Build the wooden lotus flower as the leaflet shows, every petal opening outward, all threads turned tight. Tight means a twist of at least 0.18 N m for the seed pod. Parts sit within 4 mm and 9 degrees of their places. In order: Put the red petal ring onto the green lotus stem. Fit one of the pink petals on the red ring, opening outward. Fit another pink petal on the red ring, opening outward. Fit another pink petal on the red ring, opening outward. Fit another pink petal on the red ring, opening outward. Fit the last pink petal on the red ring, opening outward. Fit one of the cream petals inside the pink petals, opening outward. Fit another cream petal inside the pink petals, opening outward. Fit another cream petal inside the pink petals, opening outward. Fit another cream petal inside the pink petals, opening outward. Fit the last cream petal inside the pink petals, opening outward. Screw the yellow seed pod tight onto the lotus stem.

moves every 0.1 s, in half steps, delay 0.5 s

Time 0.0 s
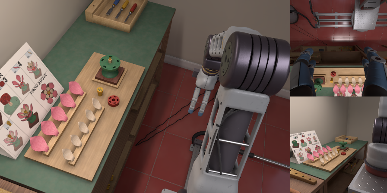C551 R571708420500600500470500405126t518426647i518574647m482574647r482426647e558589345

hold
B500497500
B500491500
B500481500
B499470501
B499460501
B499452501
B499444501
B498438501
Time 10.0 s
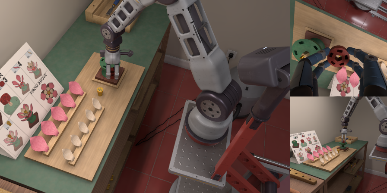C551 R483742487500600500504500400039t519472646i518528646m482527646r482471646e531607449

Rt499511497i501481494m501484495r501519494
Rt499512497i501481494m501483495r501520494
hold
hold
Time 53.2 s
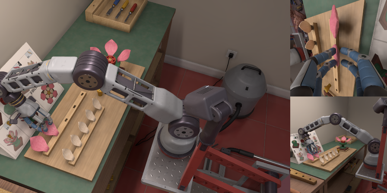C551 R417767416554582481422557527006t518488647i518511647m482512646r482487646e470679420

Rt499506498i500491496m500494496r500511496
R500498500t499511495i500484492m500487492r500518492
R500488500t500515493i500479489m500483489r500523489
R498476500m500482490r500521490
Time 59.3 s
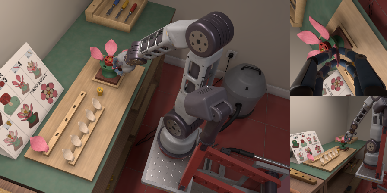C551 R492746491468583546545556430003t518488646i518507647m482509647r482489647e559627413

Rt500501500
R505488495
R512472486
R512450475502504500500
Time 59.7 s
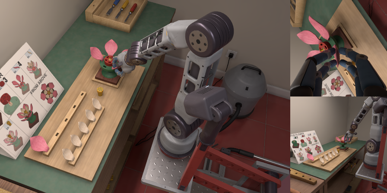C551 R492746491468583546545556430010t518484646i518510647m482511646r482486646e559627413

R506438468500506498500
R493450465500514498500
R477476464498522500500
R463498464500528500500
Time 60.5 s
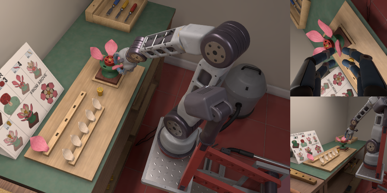C551 R493734484472583548540556427017t518484646i518517646m482517646r482483646e570627404

R412514421500566500500
R402516411498574500500
R396516406498578500500
R394516402498580500500
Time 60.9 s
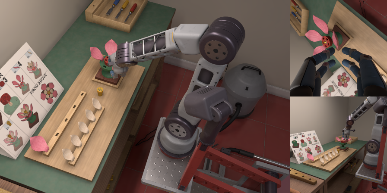C551 R485734477482583553525556421017t518484646i518517646m482517646r482483646e564627409

R394518402500580500500
R394518404498580500500
R395518406498580500500
R395518406498580500500
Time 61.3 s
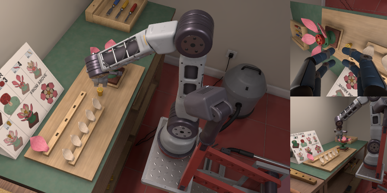C551 R468737461508583556487556418017t518484646i518517646m482517646r482483646e536630414

R395518406498582500500
R395518408498582500500
R395518410496582501500
R395518410496580501500
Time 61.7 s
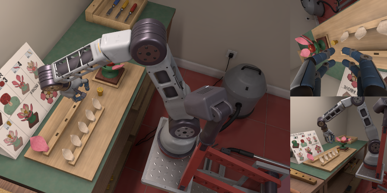C551 R448740441536582544447557437017t518484646i518517646m482517646r482483646e505643412

R402520415496576501500
R417526428498566500500
R435534445498554500500
R452540462498538502500
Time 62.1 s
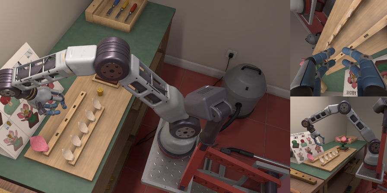C551 R428743421554582519422557475017t518484646i518517646m482517646r482483646e481663410

R467544476496526503500
R482544489496514503500
R491540498
R496524501
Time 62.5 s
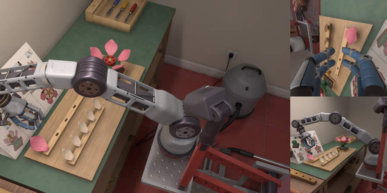C551 R410748403557582491419557515017t518484646i518517646m482517646r482483646e467683410

R498510500500502500500
hold
hold
hold
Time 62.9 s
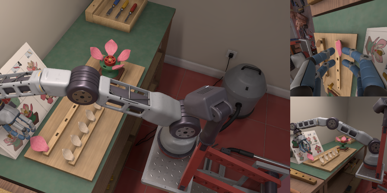C551 R404756398554582482422557526017t518484646i518517646m482517646r482483646e464690411

hold
hold
R508510498
R517522495
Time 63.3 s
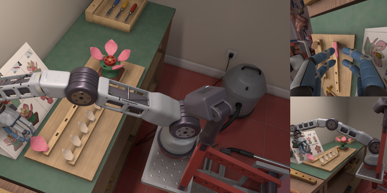C551 R404758398554582481422557527017t518484646i518517646m482517646r482483646e464690411

R523530492
R521532492t500501500i500499500m500499500r500501500
R519528494t500504500i500495500m500496500r500504500
R517524495
R511514496t500504500i500495500m500496500r500505500
Rt500504500i500495500m500496500r500505500
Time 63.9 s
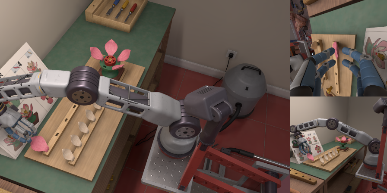C551 R406761397554582481422557527017t518484646i518517646m482517646r482483646e465687410

Rt500504500i500495500m500496500r500505500
R498500500t500499500i500495500m500496500r500505500
Ri500495500m500496500r500500499
Ri500500499m500496501
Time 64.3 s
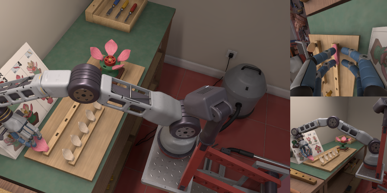C551 R410767396554582481423557527009t518487646i518513647m482514646r482486646e466685410

Rm500496500r500500499
Rt500503499i500495498m500497498r500505498
Rt500508497i500487495m500490494r500513495
Rt500513495i500481492m500484491r500520492
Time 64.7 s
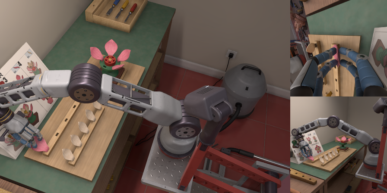C551 R410767396554582481422557527004t518488647i518508647m482509646r482489647e466685410

Rt500513494i500480490m500482490r500521490
R498500500m500483491
hold
hold
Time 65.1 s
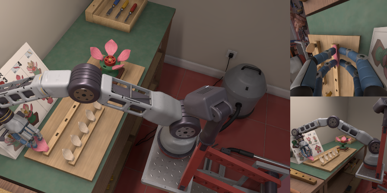C551 R410767396554582481422557527003t518488646i518507646m482507646r482488646e466685410

R498486500
R498474500
R499458504500498502500
R505456513500494500500
R525458544500482500500
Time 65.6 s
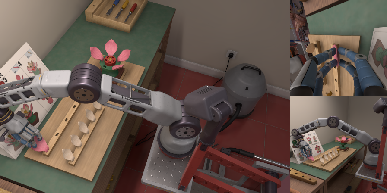C551 R410767396554582481423557527000t518489646i518505646m482506646r482490646e466685410

R545468577500470500500
R563470604500462500500
R568474611502458500500
R571472617502456500500
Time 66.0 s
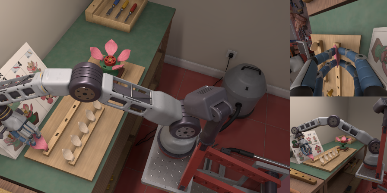C551 R410760397554582482422557526000t518489646i518505646m482506646r482490646e468682410

R571474615502454500500
R571474617502454500500
R571472617502454500500m500484492r500519491
R571472617502454500500
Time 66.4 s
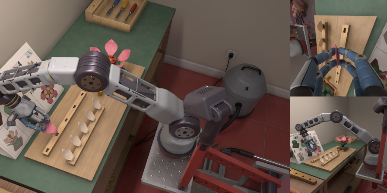C551 R421754416556583495418556507000t518489646i518505646m482506646r482490646e475670415

R571474617502454500500
R571474617502456500500
R572472619502456500500
R571472617500454502500
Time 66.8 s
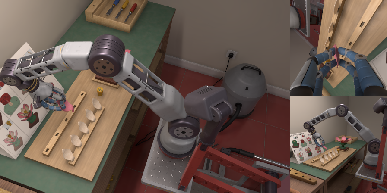C551 R435749440555583513419556481000t518489646i518505646m482506646r482490646e487657421

R571474615500454502500
R565478604502460500500
R556486591502466500500
R541498565502474500500
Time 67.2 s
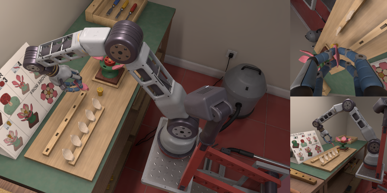C551 R449743464548583529429556458000t518489646i518505646m482506646r482490646e501647426

R527508544502482500500
R510510520
Ri500480489m500485493
R500500500
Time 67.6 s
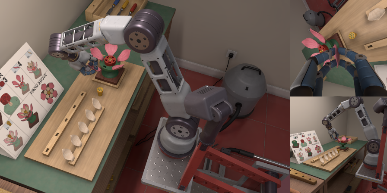C551 R462739485538583541442556440000t518489646i518505646m482506646r482490646e515639429

hold
hold
hold
hold
